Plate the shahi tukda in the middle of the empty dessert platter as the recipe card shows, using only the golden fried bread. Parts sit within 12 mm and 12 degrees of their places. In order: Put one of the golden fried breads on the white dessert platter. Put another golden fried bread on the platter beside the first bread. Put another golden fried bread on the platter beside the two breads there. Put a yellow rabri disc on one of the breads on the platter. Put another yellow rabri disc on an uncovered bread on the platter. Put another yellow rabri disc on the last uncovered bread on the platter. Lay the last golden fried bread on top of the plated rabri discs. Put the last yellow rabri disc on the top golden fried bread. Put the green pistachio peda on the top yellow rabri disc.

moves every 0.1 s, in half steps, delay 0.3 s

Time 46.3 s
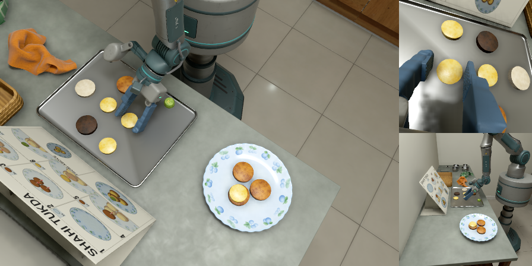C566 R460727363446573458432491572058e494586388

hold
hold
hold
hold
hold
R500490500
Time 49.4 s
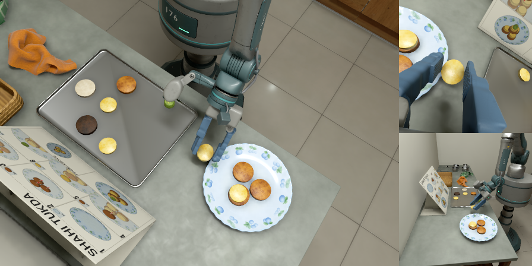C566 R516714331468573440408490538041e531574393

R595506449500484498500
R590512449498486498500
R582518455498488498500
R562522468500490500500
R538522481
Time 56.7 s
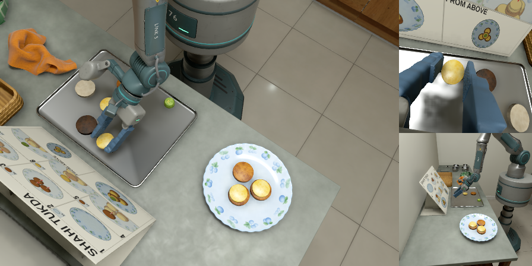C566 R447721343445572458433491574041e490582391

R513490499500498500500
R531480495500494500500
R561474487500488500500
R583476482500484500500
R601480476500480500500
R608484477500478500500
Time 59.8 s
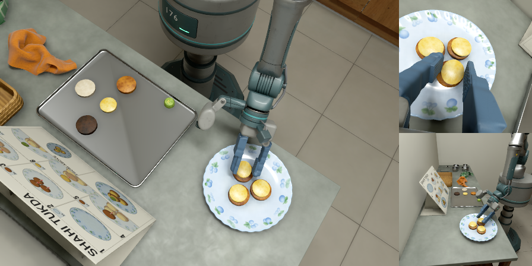C566 R541722322482572433402491517041e545584389

hold
hold
hold
hold
hold
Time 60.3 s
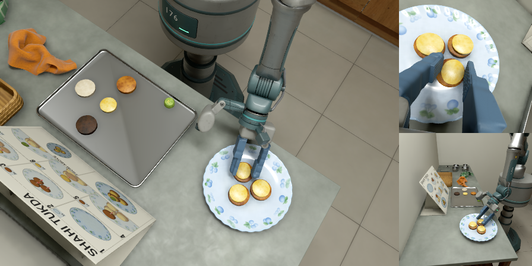C566 R541724322482572434402491517042e545586388

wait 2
R496482504
R493466507498502500500
R478458520498506498500
R461464536500510500514
R440472555502516500500
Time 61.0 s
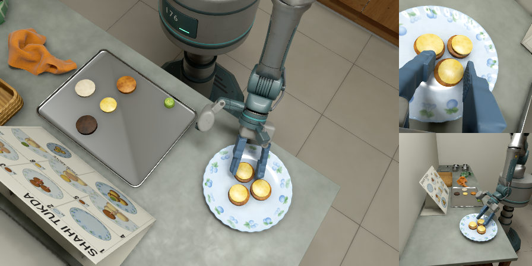C566 R541723322481572434402491517054e545585388

R422480570502522500500
R413486579500528500500
R411488582500530500500
R412492583500532500500
R409494583503536501500
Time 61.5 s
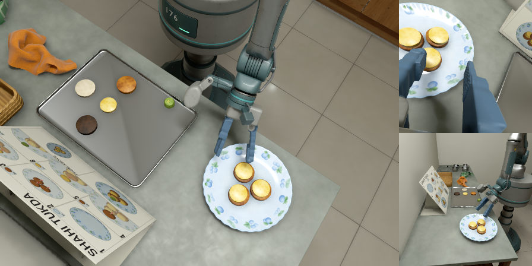C566 R527716334474573437405492530068e540576393

R409496582503538501500
R410496583503538501500
R410498582500540500500
R411498581500540500500
R414500580501542502500
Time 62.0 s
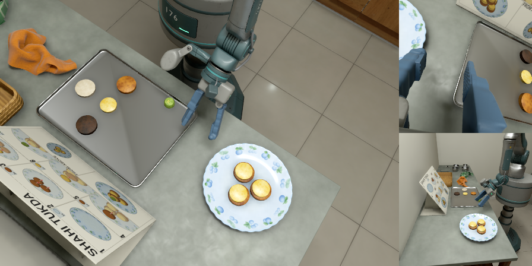C566 R504714354457574448418491556068e532573395

R418500577501542502500
R421502577503540500500
R419502575501540499500
R421504575500540500500
R423508576500540500500
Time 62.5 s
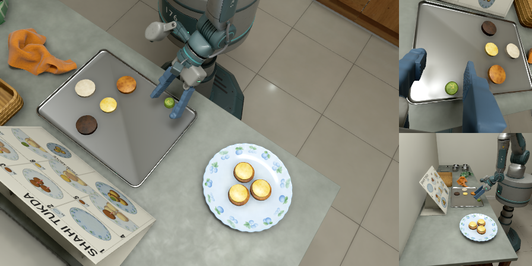C566 R483715374442574466442491581068e522572394

R426514573502538501500
R429520570502536501500
R446526554500528500500
R464526537500520500500
R484516518
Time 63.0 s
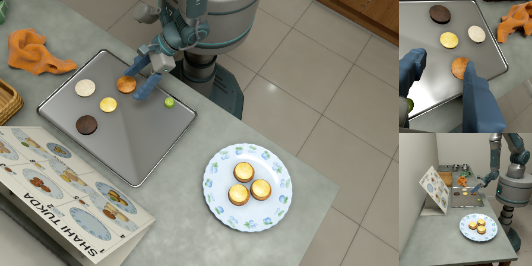C566 R463717392435575488473491596068e506574393

hold
R501498502
hold
hold
hold
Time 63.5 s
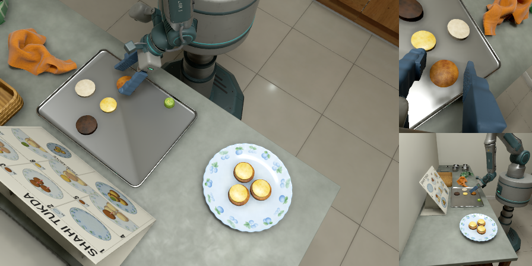C566 R457722398434575496484491598068e497580391

R502508500
R504516499
R502522499
R502522500
R500516500
R500508498
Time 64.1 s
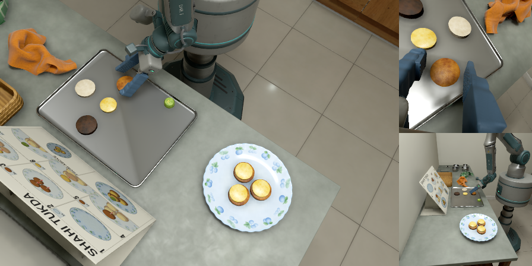C566 R457724398434575496484491598068e497582390

hold
hold
R500498502500500500482
hold
hold
hold
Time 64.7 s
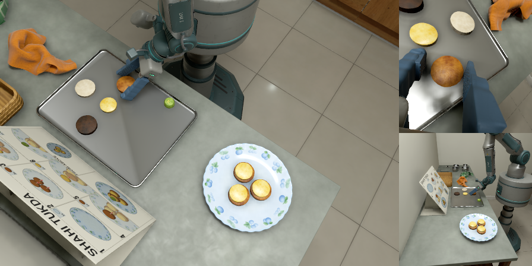C566 R457727397434575496484491598068e497586387

hold
hold
R501496502
R501490502
R500480502
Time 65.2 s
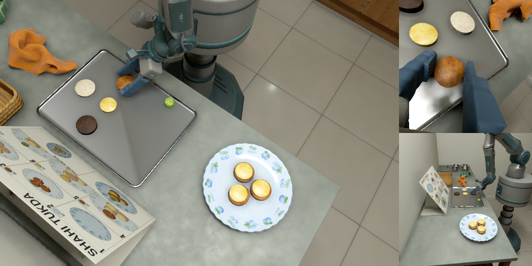C566 R457727397433575497484490598052e497586387

R499466504
R499458504
R501470504
hold
R500498502
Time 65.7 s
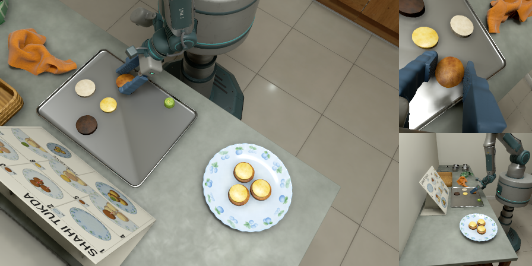C566 R457724397433575496484491598051e497582389

hold
R502496500
R510490492500496502500
R522482479500488502500
R542476457498478500500
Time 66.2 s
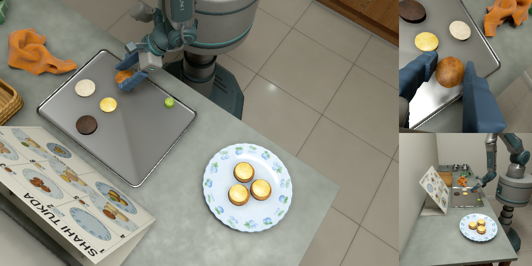C566 R457720397434575497484490598051e498578392

R558476442498470499500
R569478432500466500500
R571482427500462500500
R573486424500462500500
R574488424500462500500
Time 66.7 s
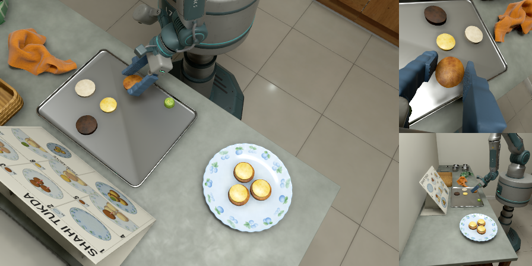C566 R465717389434574487471491595051e507574393

R576488423498462499500
R578488423498460499500
R579490423498460499500
R580492422500462500500
R582492420500464500500
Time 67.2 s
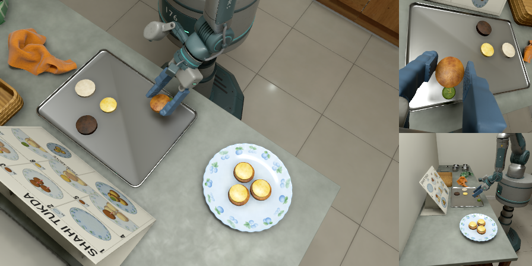C566 R484713370442574467442490581051e521571395

R582492420499464498500
R581494420499464498500
R581496420499466498500
R581496421499468498500
R582496421499470498500
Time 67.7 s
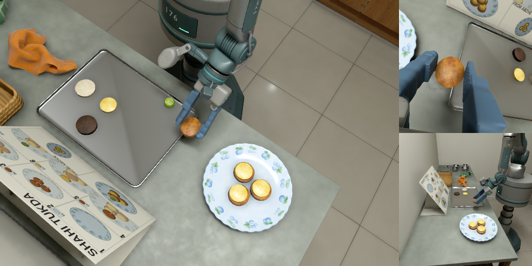C566 R505712349455574450419490557051e531570396

R582498421499472498500
R583504422500472500500
R578510426500476500500
R570516433500480498500
R551520451498486498500
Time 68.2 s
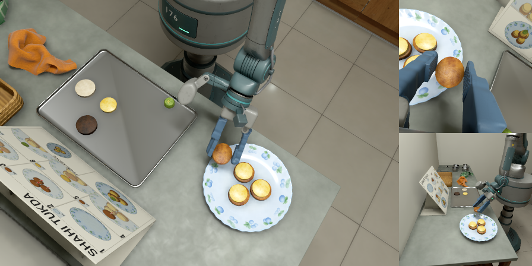C566 R526712328471574440406490533051e537573395

R532522470498490498500
R515514488
hold
hold
hold
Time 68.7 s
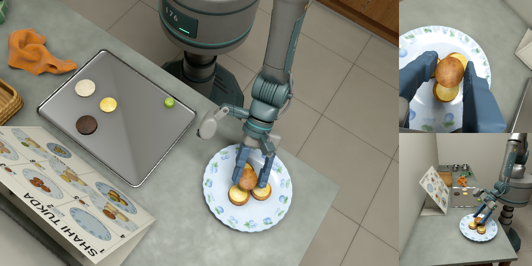C566 R541717313481574436402490518051e543581390

R500510502
R500520504
R500522504
R500512504
R500504502
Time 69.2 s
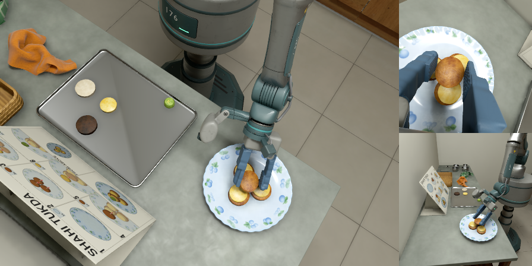C566 R542718313482574436402491517051e543583389

R498500502500500500514
hold
hold
hold
hold
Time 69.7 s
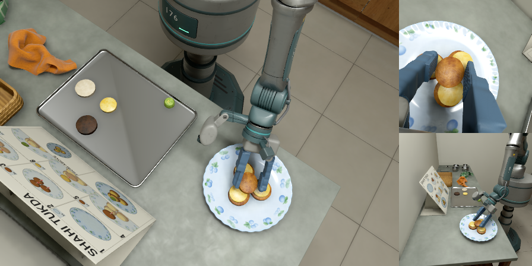C566 R542722313482574436402491517051e544585388

hold
hold
hold
hold
R498482504
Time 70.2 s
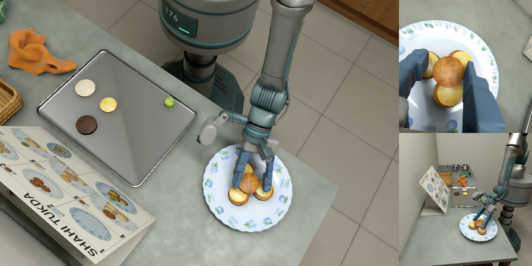C566 R542722313482574436402491517065e543586388

R493466507
R477458516500504500500
R458466528500506500493
R432474545500512500500
R412482556498516500500
R402488566498518500500
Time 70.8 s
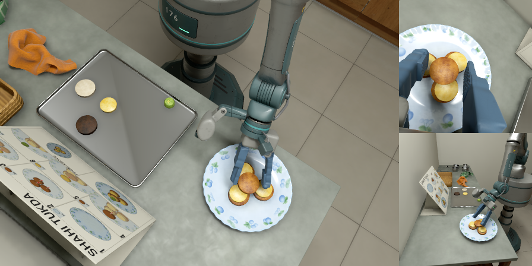C566 R539716314481575436402491519065e542581390

R402492568500518500500
R401494567500520500500
R401494567500522502500
R400496567499522502500
R400498567499524503500
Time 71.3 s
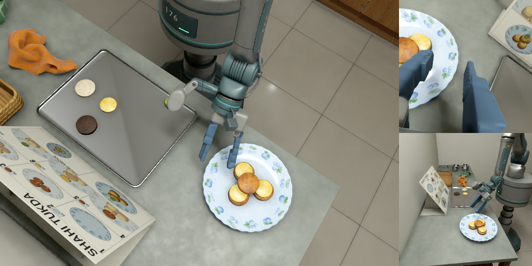C566 R517713329473574439406491532058e532574393

R399500568500524500500
R399500566500526500500
R401500567499526503500
R400502567499526503500
R401504568501528502500
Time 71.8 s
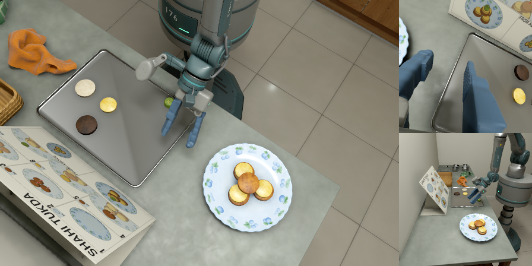C566 R491713345461574445414492550058e518572394

R399504568500528500500
R401506569498528501500
R401510569500528503500
R406518565501528502500
R413522560501526501500
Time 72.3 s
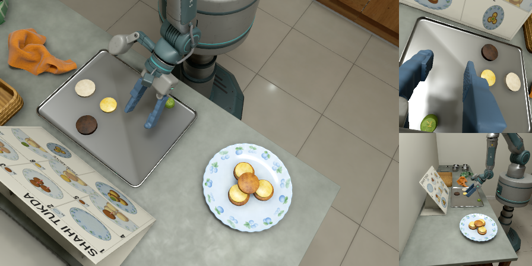C566 R466714362449574455428492568058e502572396

R436526546499520501500
R459526531499512501500
R483516514
R495504506502502501500
hold
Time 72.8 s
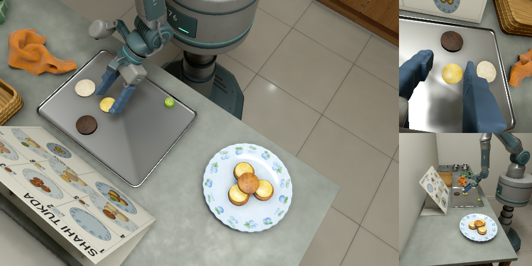C566 R445720376441573466443492582058e484577398

hold
hold
hold
R502498501
hold
R502498501
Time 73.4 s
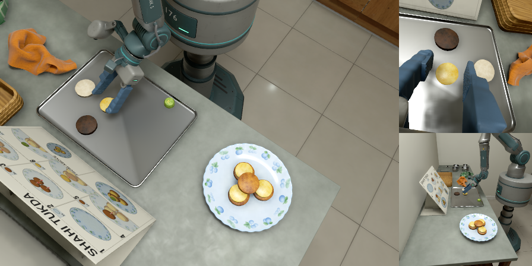C566 R444722377440573468444491583058e482580397

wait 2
R502510501
R502522501
R502526501
R502520501
R503512500
R503506500
hold
